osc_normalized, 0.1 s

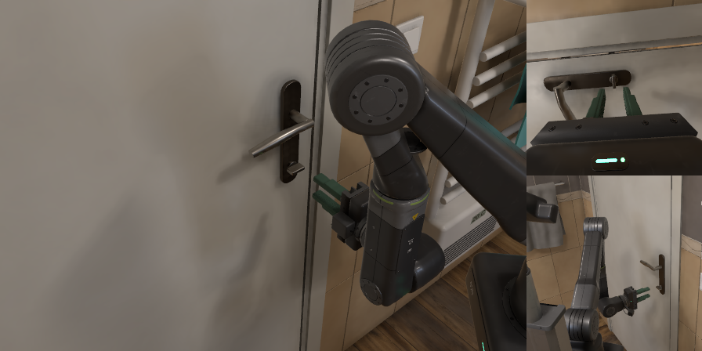R 456 -171 929, 70 -71 0, 0 1 -100, 31. Camera 456 583 1593, 11 -76 -64, -99 -13 -1

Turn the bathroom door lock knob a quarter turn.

[0.018, -0.016, 0.001, 0.000, 0.000, 0.000, 0.44]
